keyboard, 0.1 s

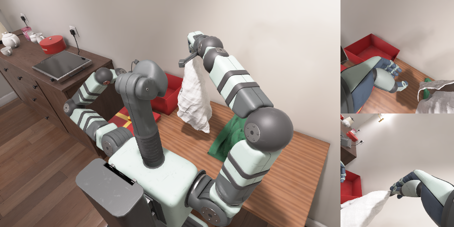R 39 390 759, -7 82 57, -19 -57 80, 0, tips 11 39 105, 18 41 105, 4 43 107, -10 38 103. L -113 597 859, 89 42 -18, 1 -40 -91, 26, tips 13 -20 104, 18 -59 105, 3 -59 105, -10 -60 102. Base. Camera 863, -8 67 73, 99 11 0

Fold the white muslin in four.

-
